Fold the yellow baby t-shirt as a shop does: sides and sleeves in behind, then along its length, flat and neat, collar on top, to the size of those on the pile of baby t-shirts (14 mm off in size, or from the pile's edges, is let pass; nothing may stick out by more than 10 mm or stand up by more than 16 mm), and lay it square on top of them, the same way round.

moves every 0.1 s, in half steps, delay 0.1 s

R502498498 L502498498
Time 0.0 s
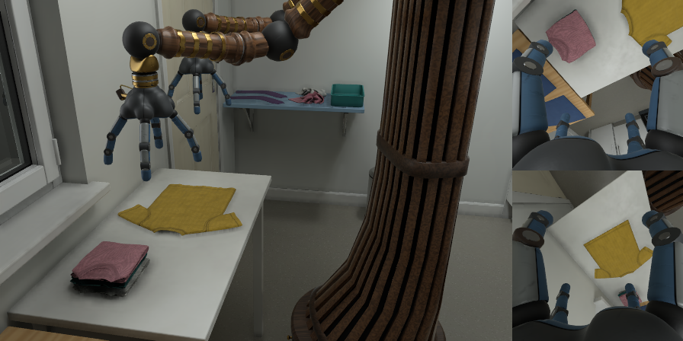C523 R449600654500600500507500400195t500390679i609500679m500609679r391500679e530537721 L437600511500600500493500600196t500610679i610500679m500390679r390500679e520537575

Li503500499r497500499
Li513500495r487500495
Li523500489r477500489
Li529500483r471500483
Li522500484r478500484
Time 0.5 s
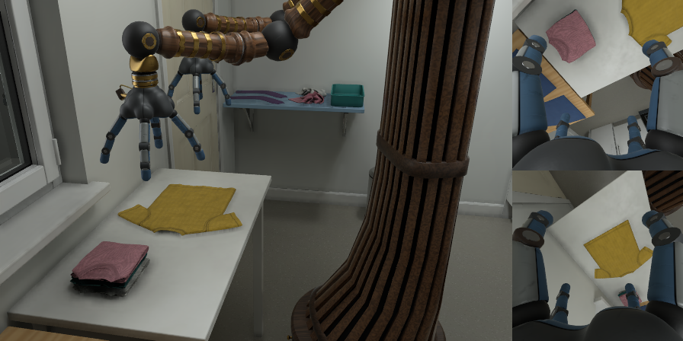C523 R449600655500600500507500400195t500390679i609500679m500609679r391500679e530537721 L437600511500600500493500600196t500610679i623500674m500390679r377500674e520537575

Li511500491r489500491
Li505500496r495500496
hold
hold
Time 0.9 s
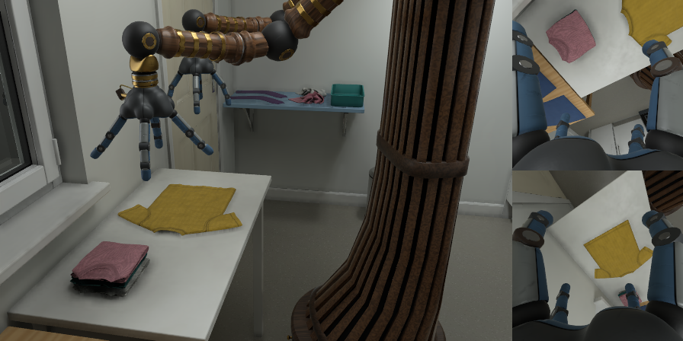C523 R449600654500600500507500400195t500390679i609500679m500609679r391500679e530537721 L437600511500600500493500600196t500610679i640500663m500390679r360500662e520537575

Ri503500499r497500499 Li505500496r495500496
Ri513500494r487500494
Ri523500489r477500489 Li502500498r498500498
Ri530500482r470500482
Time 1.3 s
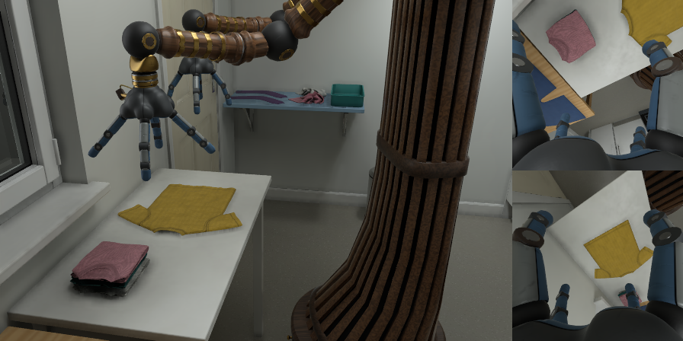C523 R449600654500600500507500400195t500390679i614500677m500609679r386500677e530537721 L437600511500600500493500600196t500610679i645500658m500390679r355500658e520537575

Ri521500487r479500487
Ri514500489r486500489
hold
Ri503500497r497500497
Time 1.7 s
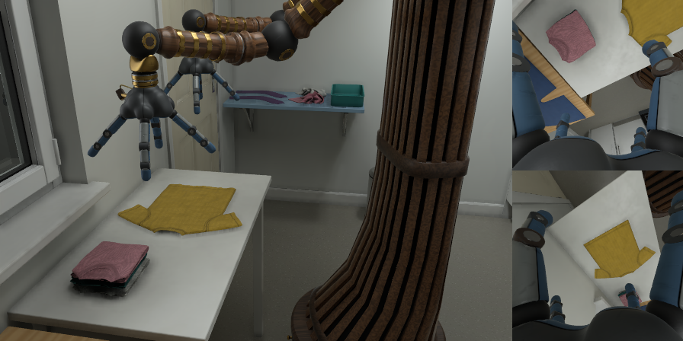C523 R449600654500600500507500400195t500390679i643500660m500609679r357500660e530537721 L437600511500600500493500600196t500610679i646500657m500390679r354500657e520537575

hold
hold
L502498498
L498496500500504502500
L494494501500506502500
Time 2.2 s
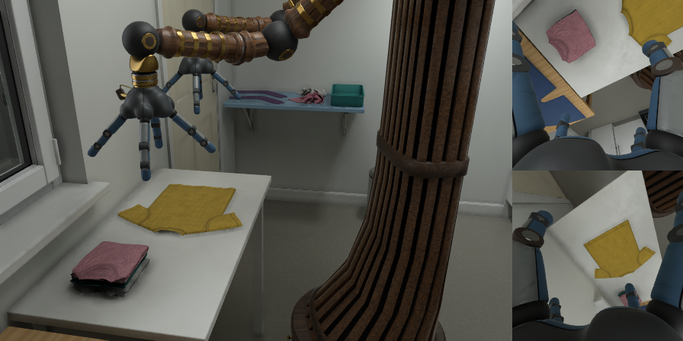C523 R449600654500600500507500400195t500390679i646500657m500609679r354500657e530537721 L437600511500600500494500600196t500610679i646500657m500390679r354500657e520537575

L492492503502508502500
L489488505502512502500e493498489
L487486507500514502500e495500487
L485486507500516502500e493498487
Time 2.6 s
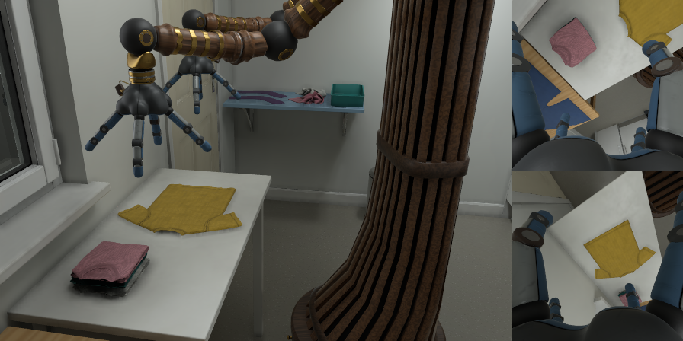C523 R449600655500600500507500400195t500390679i646500657m500609679r354500657e530537721 L434598512499600500501500600196t500610679i646500657m500390679r354500657e519537574

L481482510502518504500e491496487
L479480512502520504500e491496487
L479480514500522504500e491496487
L476480516500524504500e491496487
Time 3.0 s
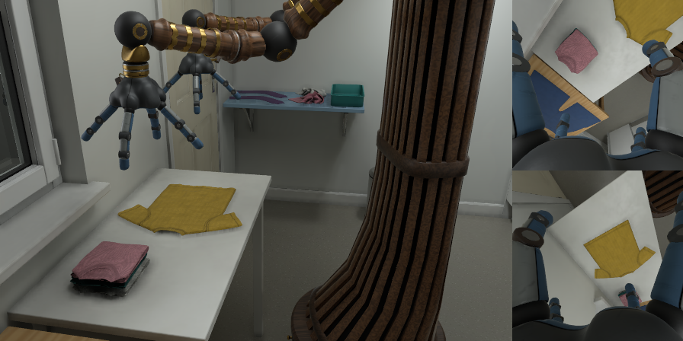C523 R449600654500600500507500400195t500390679i646500657m500609679r354500657e530537721 L429594515496600501516500599196t500610679i646500657m500390679r354500657e519537572

L474478518500528504500e489496485
L474476522500530504500e490496483
L476476524500532504500e492498483
L477478526502534504500e490498483
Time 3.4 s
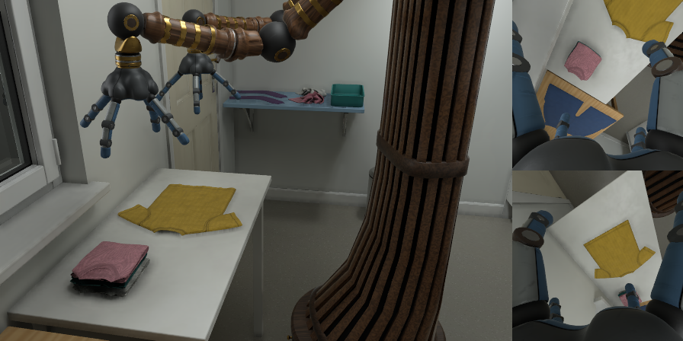C523 R449600654500600500507500400195t500390679i646500657m500609679r354500657e530537721 L423590520494600501537502593196t500610679i646500657m500390679r354500657e518537570

L479478528500536504500e490496483
L479478532500538502500e490496481
L481482534500540502500e490496479
L482484536500542502500e490498481
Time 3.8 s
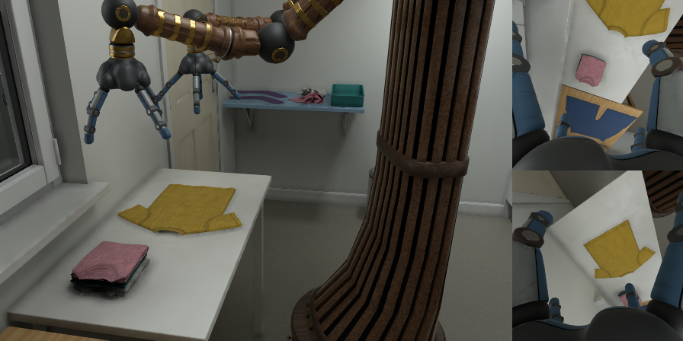C523 R449600654500600500507500400195t500390679i646500657m500609679r354500657e530537721 L418585527493600502562503578196t500610679i646500657m500390679r354500657e517538567

L486484537500544500500e490496481
L490488539498546500500e492496479
L494490538498546500500e492496477
L501494530496542498500e492500477
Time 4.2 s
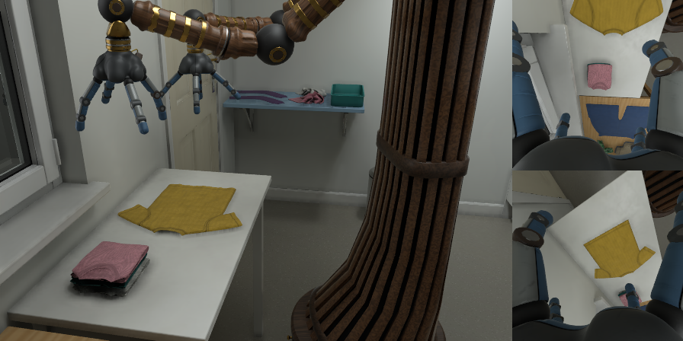C523 R449600655500600500507500400195t500390679i646500657m500609679r354500657e530537721 L414582536494600502585504553196t500610679i646500657m500390679r354500657e516538563

L508500505490532495500e495504471
L515502469480516496500e499508466
L523502428470494497500e508516459
L532498395462474500500e517524453
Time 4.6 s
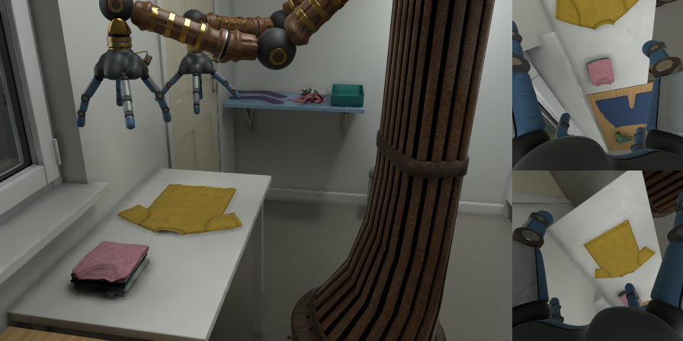C523 R449600655500600500507500400195t500390679i646500657m500609679r354500657e530537721 L416582534497600491593506535196t500610679i646500657m500390679r354500657e517540557

L542492378455462506500e523528452
L548486376451460511500e531530453
L552480384448460513500e535530455
L554474397448462517500e536530457
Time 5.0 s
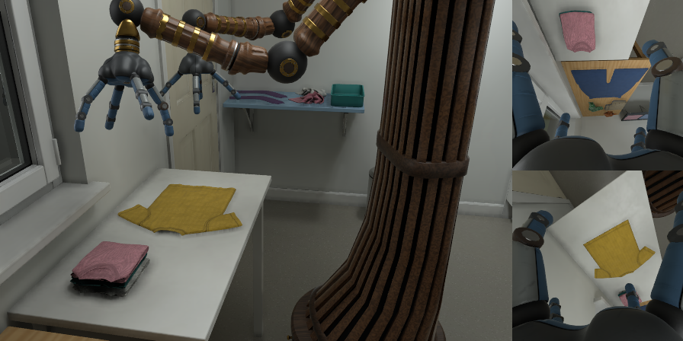C523 R449600654500600500507500400195t500390679i646500657m500609679r354500657e530537721 L425580507499591458580526554196t500610679i646500657m500390679r354500657e524548547

L553470415452468517500e538528462
L544474440460480514500e534524465
L527482468471500505500e527516468
L507494495485520492500e517510470
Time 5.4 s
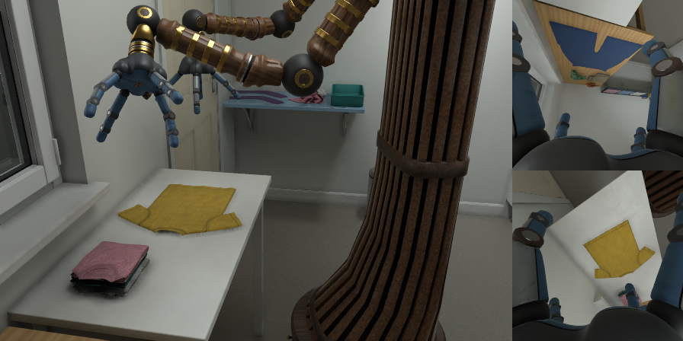C523 R449600654500600500507500400195t500390679i646500657m500609679r354500657e530537721 L435574491501573432565552556196t500610679i646500657m500390679r354500657e533555538

L495506514494534481500e509504469
L490514523498542476500e507502471
L491520529501546472500e509502471
L497526534501546470500e509502471
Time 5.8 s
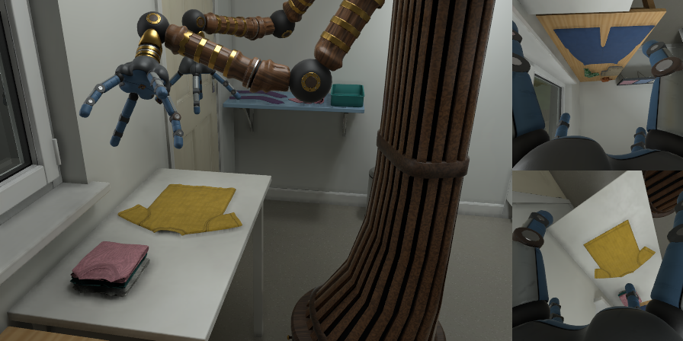C523 R449600654500600500507500400195t500390679i646500657m500609679r354500657e530537721 L433576494492570429584543533196t500610679i646500657m500390679r354500657e538557532

L500528536501546470500e509502473
L496522540503548472500e507500473
L489508547503552472500e499496470
L478490556503560474500e491488465
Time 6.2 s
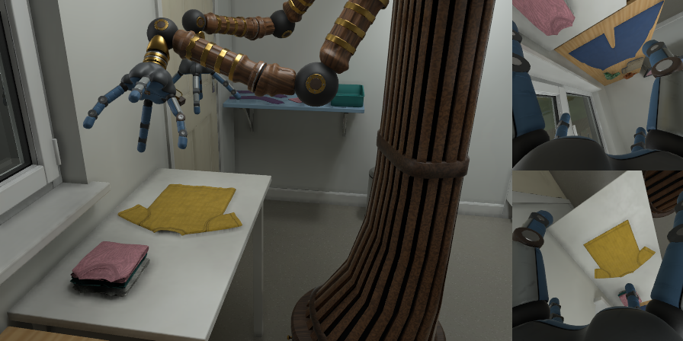C523 R449600654500600500507500400195t500390679i646500657m500609679r354500657e530537721 L431581503483573434598522499196t500610679i646500657m500390679r354500657e541558526

L472474564502564476500e486484462
L473464568502566478500e482480460
L481466568500568478500e482480458
L489470567496568480500e484478458
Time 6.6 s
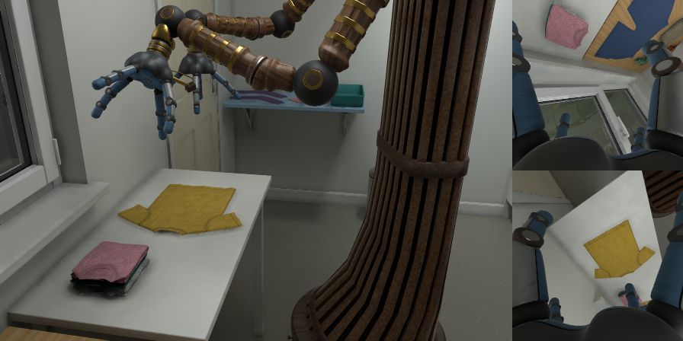C523 R449600654500600500507500400195t500390679i646500657m500609679r354500657e530537721 L425576518467578446587503452196t500610679i646500657m500390679r354500657e539556518

L501476568494568479500e486480458
L510482567492566479500e488480459
L518492564492566477500e490480459
L528498559490566477500e494478457
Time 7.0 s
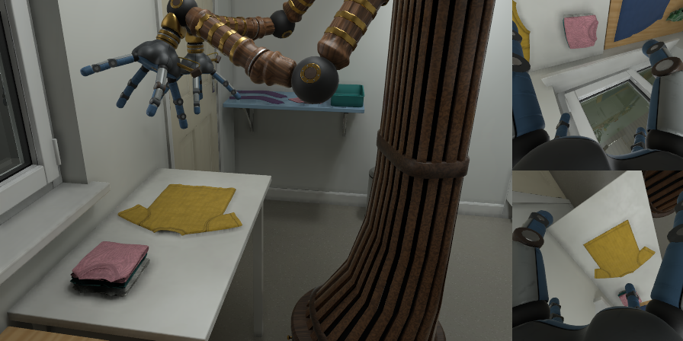C523 R449600654500600500507500400195t500390679i646500657m500609679r354500657e530537721 L425573534457581461551487415196t500610679i646500657m500390679r354500657e538552509

L537502556490564479500e496480457
L543508552490562479500e498480460
L549514549490560477500e498480462
L558518544490560477500e500480462
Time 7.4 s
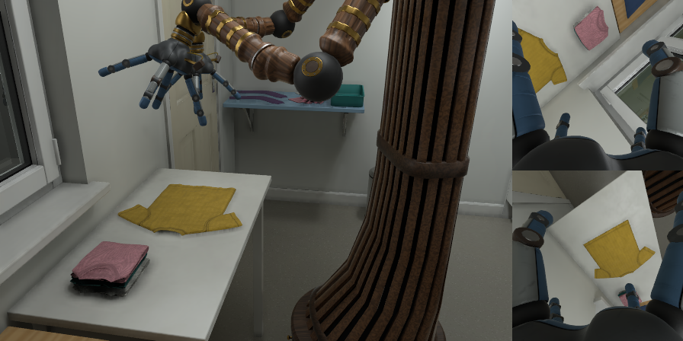C523 R449600654500600500507500400195t500390679i646500657m500609679r354500657e530537721 L433575547455586475502473404196t500610679i646500657m500390679r354500657e538548499

L563522538490558477500e504482462
L565524533490554477500e504482464
L570524529492552477500e503484466
L572526525494550477500e507484467
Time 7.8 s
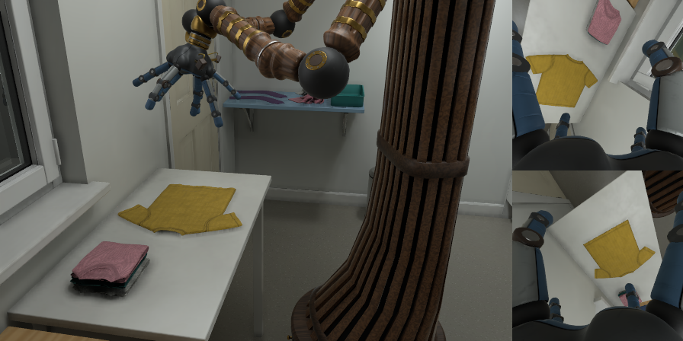C523 R449600654500600500507500400195t500390679i646500657m500609679r354500657e530537721 L447581556462591485457468415196t500610679i646500657m500390679r354500657e540545491

L574526519494548479500e507484469
L575524517494546479500
L575524513496542480500
L573522509498540480500
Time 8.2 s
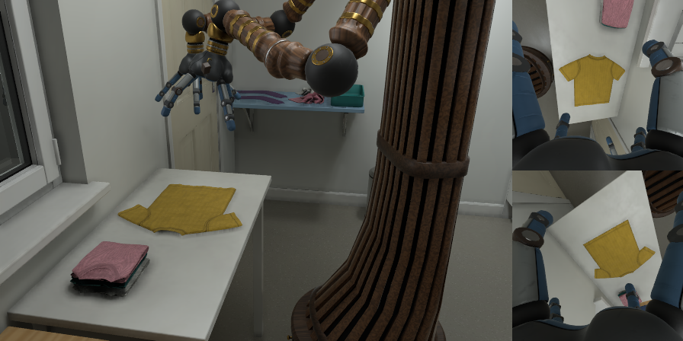C523 R449600654500600500507500400195t500390679i646500657m500609679r354500657e530537721 L463587560472596493425473439196t500610679i646500657m500390679r354500657e543542483

L570520507498538482500
L568518505498534482500
L566518504500530482500
L560516500500528484500
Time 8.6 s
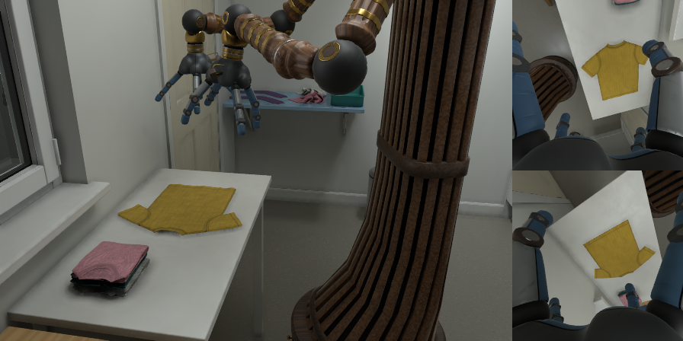C523 R449600654500600500507500400195t500390679i646500657m500609679r354500657e530537721 L479592562484599497408484463196t500610679i646500657m500390679r354500657e546540478

L556512499499526486500
L552510499499522488500
L548510499501518488500
L542508500501516488500
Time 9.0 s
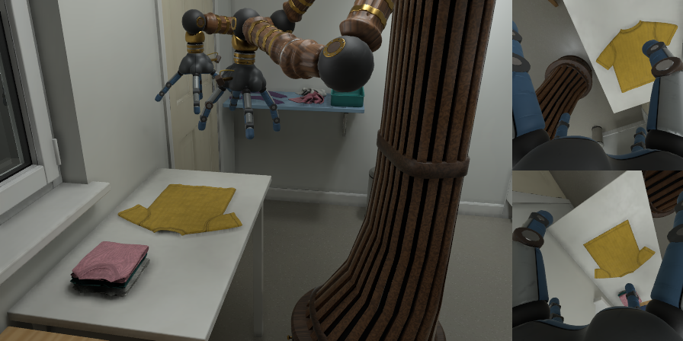C523 R449600654500600500507500400195t500390679i646500657m500609679r354500657e530537721 L491596562493600499402492481196t500610679i646500657m500390679r354500657e548537473

L534506499501514490500e504498496
L528504499501512494500e506500499
L522502498500508496500
L516500500500504496500
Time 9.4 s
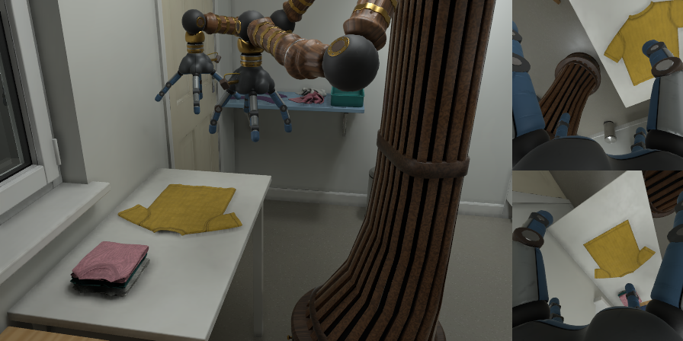C523 R449600654500600500507500400195t500390679i646500657m500609679r354500657e530537721 L499597562498600500400498492196t500610679i646500657m500390679r354500657e550537472

L508500499500502498500
hold
hold
hold
hold
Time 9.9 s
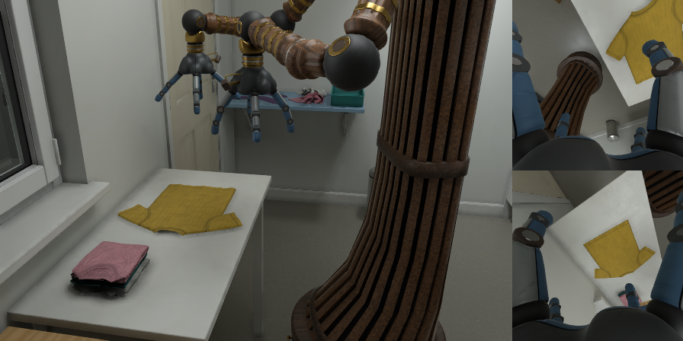C523 R449600654500600500507500400195t500390679i646500657m500609679r354500657e530537721 L500597562500600500400500493196t500610679i646500657m500390679r354500657e550536471

L504498500
L506498501
hold
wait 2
B502504498
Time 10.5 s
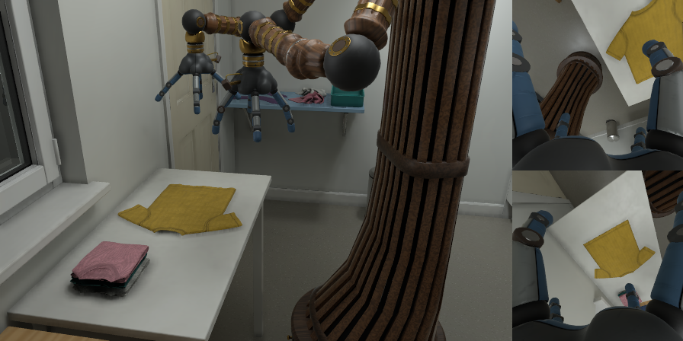C523 R449600654500600500507500400195t500390679i646500657m500609679r354500657e530537721 L500597562500600500400500493196t500610679i646500657m500390679r354500657e550537471

B506513493
B511524487
B515534483
B519543479
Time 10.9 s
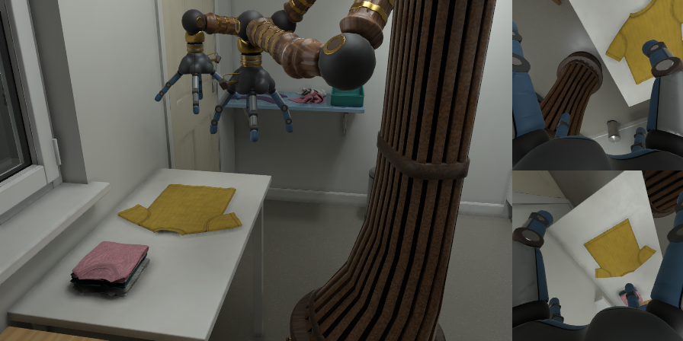C523 R449600654500600499505499400195t500390679i646500657m500609679r354500657e530537717 L498597560500600499400499495196t500610679i646500657m500390679r354500657e545537467

B523550475
B526555472
B527558470
B528558469
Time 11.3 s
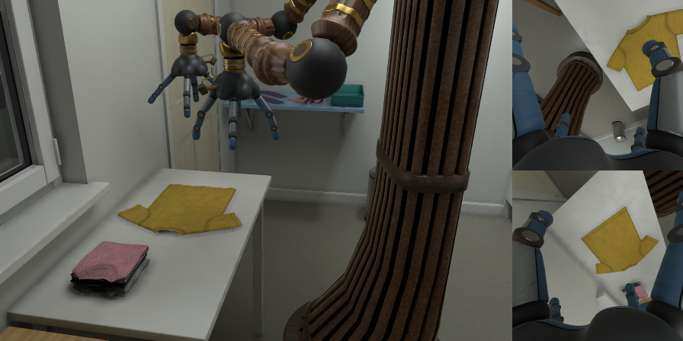C523 R444600642500600500497500400195t500390679i646500657m500609679r354500657e530537701 L486597545500600500400500502196t500610679i646500657m500390679r354500657e527536450

B528557469
B526555471
B523550474
B520543478
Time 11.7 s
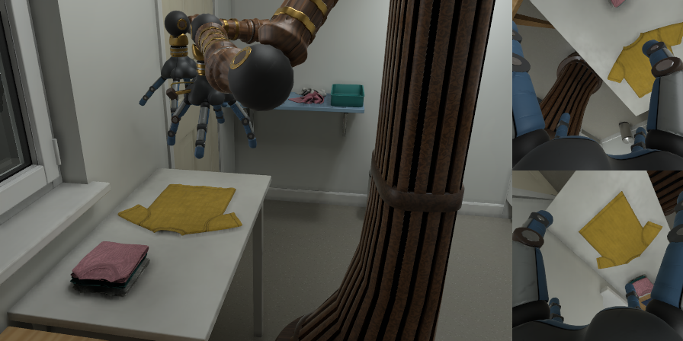C523 R437600632500600500488500401195t500390679i646500657m500609679r354500657e529537682 L470597532500600500401500512196t500610679i646500657m500390679r354500657e503537433

B516535482
B511526487
B506515492
hold
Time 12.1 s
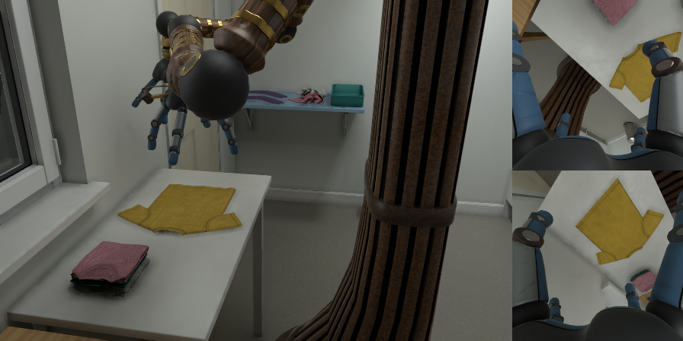C523 R433600624500600500482500402195t500390679i646500657m500609679r354500657e528537670 L460597523500600500401500517196t500610679i646500657m500390679r354500657e487537423

hold
hold
hold
hold
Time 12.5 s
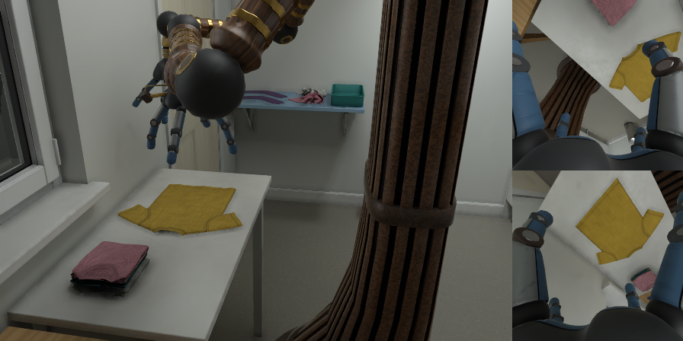C523 R433600625500600500482500402195t500390679i646500657m500609679r354500657e528537670 L460597524500600500402500518196t500610679i646500657m500390679r354500657e486537423

hold
hold
hold
hold
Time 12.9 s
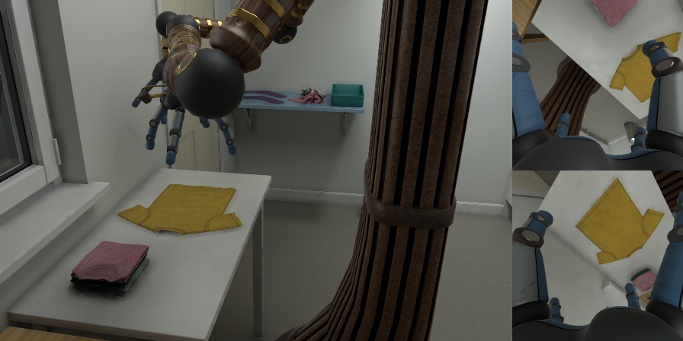C523 R433600625500600500482500402195t500390679i646500657m500609679r354500657e527537669 L459597523500600500402500518196t500610679i646500657m500390679r354500657e486537422

hold
hold
R502506500e494506499 L502506500e496508503
R502516498e494516499 L502518498e498518502
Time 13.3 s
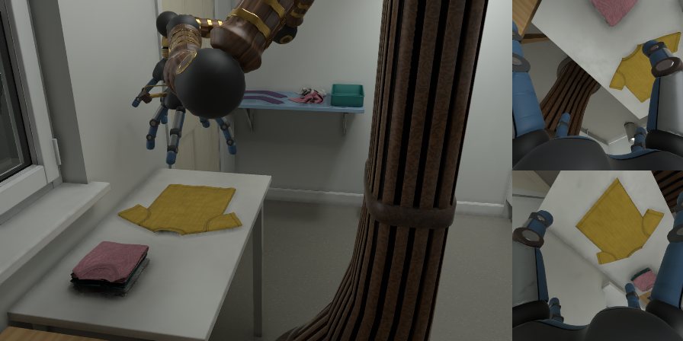C523 R433600625500600500482500402195t500390679i646500657m500609679r354500657e527537669 L460597523500600500402500518196t500610679i646500657m500390679r354500657e486537422

R502528498e494528499 L502528498e498530502
R502536498e493536497 L502536498e498538502
R502544500e495542497 L502546500e498542502
R502550500e497544496 L502550500e498542502
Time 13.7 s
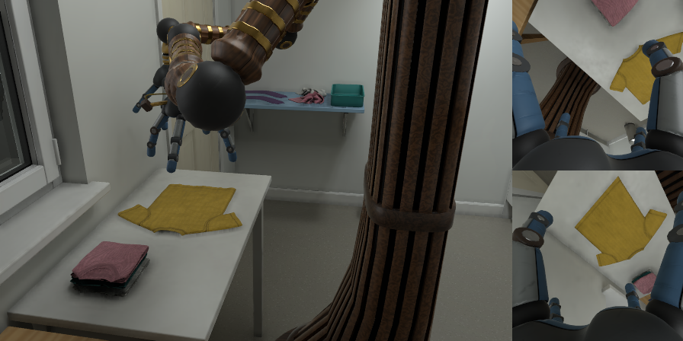C523 R433607625500600500482500402195t500390679i646500657m500609679r354500657e527543669 L460603523500600500402500518196t500610679i646500657m500390679r354500657e486543422

R502548500e495542497 L502548500e498542502
R504542497e495540497 L502542500e498542502
R504536497e494538499 L502536500e498540502
R502536500e494538499 L502538498e498540502
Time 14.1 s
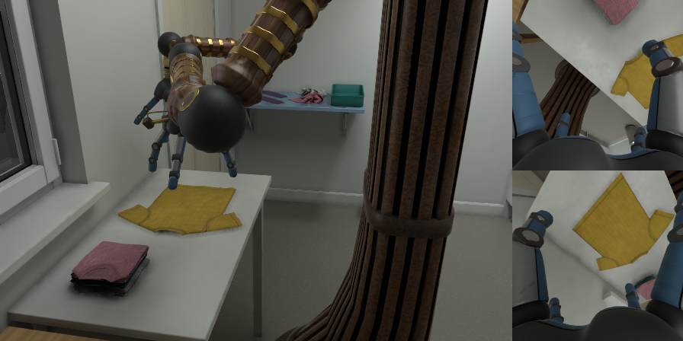C523 R433617625500600500482500402195t500390679i646500657m500609679r354500657e527552669 L460614523500600500402500518196t500610679i646500657m500390679r354500657e486552422

R502538500e494540499 L502540498e498540500
R502542500e496542499 L502542500e498542502
R502538500e496540499 L502538500e496540503
R502538500e494538499 L502538500e498540502
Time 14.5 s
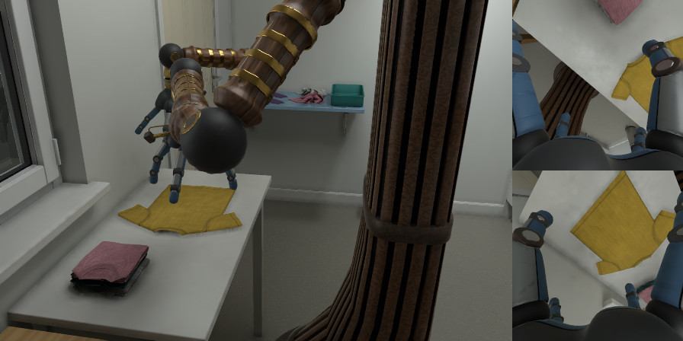C523 R433626625500600500482500402195t500390679i646500657m500609679r354500657e527561669 L460623523500600500402500518196t500610679i646500657m500390679r354500657e486561422

R502538498e494538499 L504538497e498540502
R504538497e496540499 L504540497e498540502
R504538499e496540499 L502538500e496540503
R502540500e496540499 L502540500e496540503
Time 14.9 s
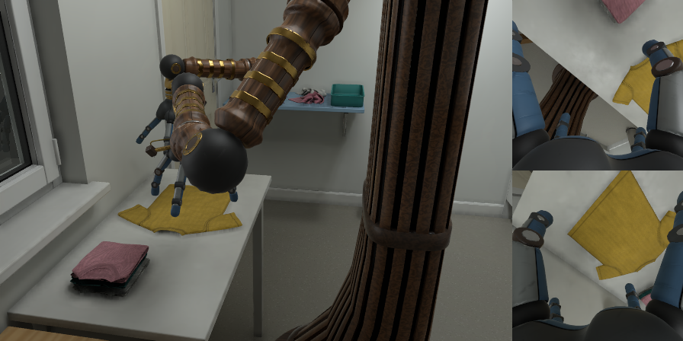C523 R433635625500600500482500402195t500390679i646500657m500609679r354500657e527570669 L460632523500600500402500518196t500610679i646500657m500390679r354500657e486570422

R502538500e494540499 L502540500e498540502
R502536500e494538499 L502538500e498540502
R502536500e494538499 L502536498e498540502
R502534500e494538499 L502534498e498540502
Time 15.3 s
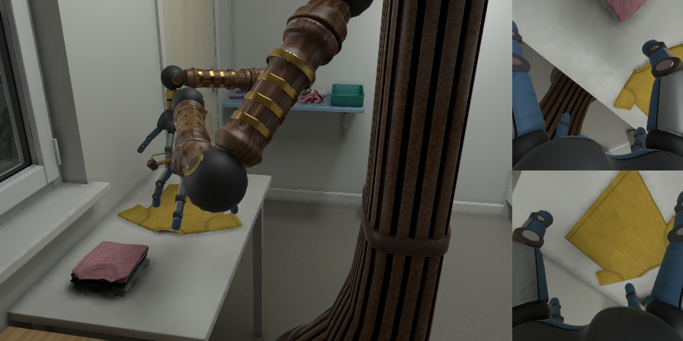C523 R433644625500600500482500402195t500390679i646500657m500609679r354500657e527579669 L460641523500600500402500518196t500610679i646500657m500390679r354500657e486579422

R502528498e494536501 L502528500e496538503
R502518498e492524501 L502518500e494528503
Re494510499
hold
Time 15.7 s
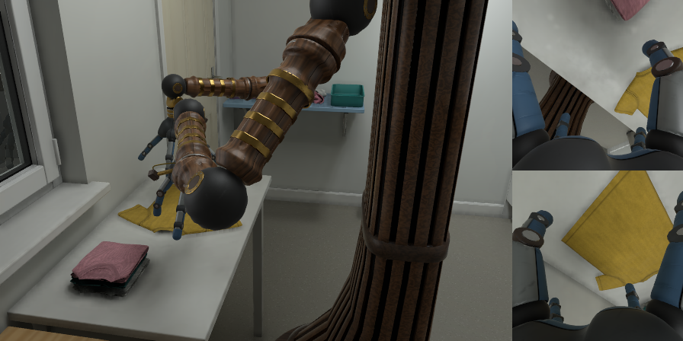C523 R433650625500600500482500402195t500390679i646500657m500609679r354500657e527586669 L460647523500600500402500518196t500610679i646500657m500390679r354500657e485586422

hold
hold
hold
Rt500503500m500498500 L502500500t500497500m500503500
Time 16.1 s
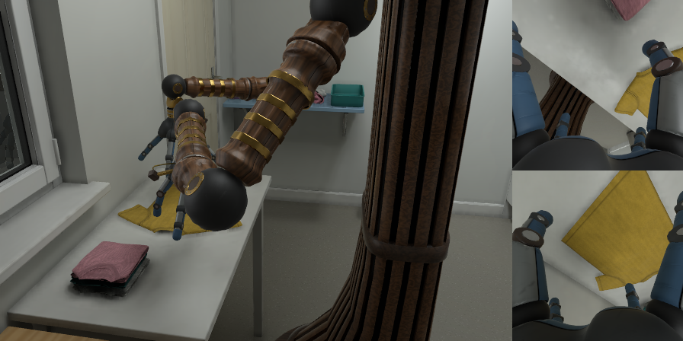C523 R433650625500600500482500402195t500390679i646500657m500609679r354500657e527587669 L460647523500600500402500518196t500610679i646500657m500390679r354500657e485586422

Rt500509500m500492500 L502500502t500491500m500509500
R504498499t500512500m500488500 L505500503500502500500t500488500m500512500
R508498501t500510500m500489500 L505500503t500490500m500511500
R508500501t500507500m500489500 L505500505500504500500t500493500m500511500
R508500499t500505500m500489500 L505500507500504500500t500495500m500511500
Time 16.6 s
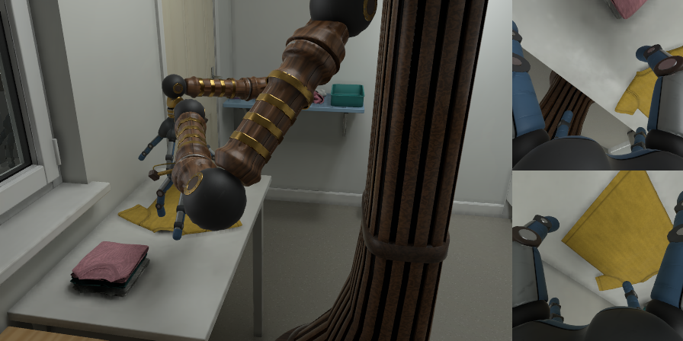C523 R433650625500600500482500402175t500403679i646500657m500597679r354500657e528587670 L460647523500600500402500519175t500597679i646500657m500403679r354500657e485586423

R510500498t500505500m500489500 L505500509500506500500t500495500m500511500
R512500500t500506500m500489500 L507500509500506500500t500494500m500511500
R512500502t500507500m500489500 L507500509500506500500t500492500m500511500
R512500500t500508500m500489500 L508500511500506500500t500492500m500511500
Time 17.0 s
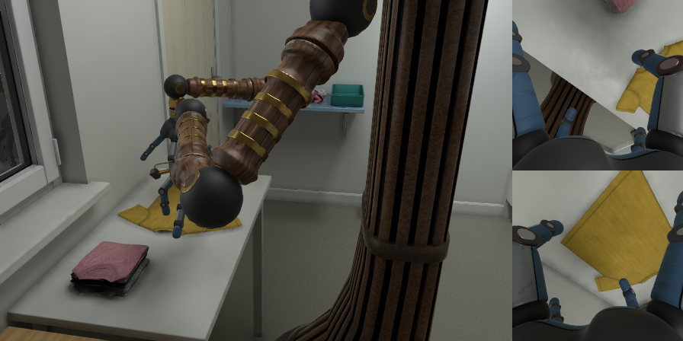C523 R435650625500600500482500402154t500410679i646500657m500584679r354500657e529587670 L461647525500600500403500523154t500590679i646500657m500417679r354500657e483586424

R514500498t500508500m500489500 L508502513500508500500t500492500m500512500
R514500500t500508500m500489500 L508502515500508500500t500492500m500512500
R516502502t500508500m500488500 L508502515500508502500t500492500m500512500
R516502502t500508500m500488500 L511502517502510502500t500492500m500512500
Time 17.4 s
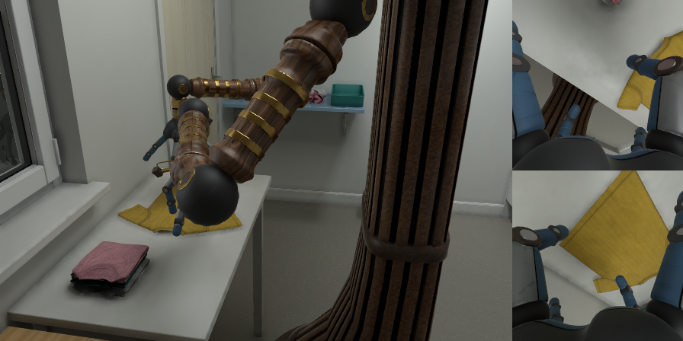C523 R438651625500600500482500402130t500421679i646500657m500570679r354500657e532588670 L462648528500600500404500528129t500579679i646500657m500431679r354500657e481586427

R518502499t500508500m500488500 L511502517502510500500t500492500m500512500
R518502499t500510500m500487500 L511504517500510500500t500490500m500512500
R518502501t500511500m500487500 L511504519500510500500t500488500m500513500
R518502501t500512500m500487500 L511504521500512500500t500488500m500513500
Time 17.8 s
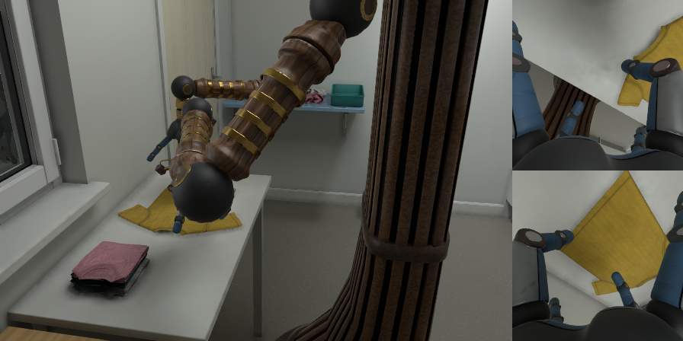C523 R441652625500600500482500402104t500432679i646500657m500555679r354500657e535589670 L464649532500600500406500535103t500568679i646500657m500445679r354500657e479586430

R520504499t500512500m500487500 L511504521500512500500t500487500m500513500e491506522
R520504499t500513500m500487500 L513504520500512500500t500487500m500513500
R520504499t500513499m500486499 L513506520500512500500t500487500m500513500
R520504501t500513499m500492499 L513506520500512500500t500487500m500508500
